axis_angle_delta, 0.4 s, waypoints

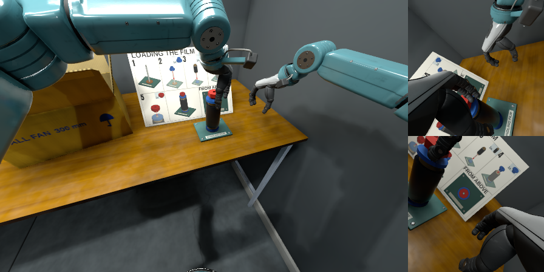R 698 -152 103, 0 0 -100, 84 54 0, 50, tips 15 14 125, 21 79 125, 4 80 126. L 602 0 176, 0 0 -100, -98 22 0, 56, tips 15 -12 124, 22 -83 126, 5 -84 126. Base. Camera 203 9 394, 71 8 -69, 12 -99 0

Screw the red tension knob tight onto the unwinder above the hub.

right position: 0.0 0.1 0.0; rotation: -0.91 0.41 -0.02 0.1; thumb: 0.0 -0.1 0.0; index: 0.0 0.0 0.0; middle: 0.0 0.0 -0.1
left position: -0.3 5.2 0.0; rotation: 0.08 -0.01 1.00 3.1; gripper: 5.2; thumb: 0.0 0.0 0.0; index: 0.0 0.0 0.0; middle: 0.0 0.6 -0.1
base: 0.0 0.0 0.0
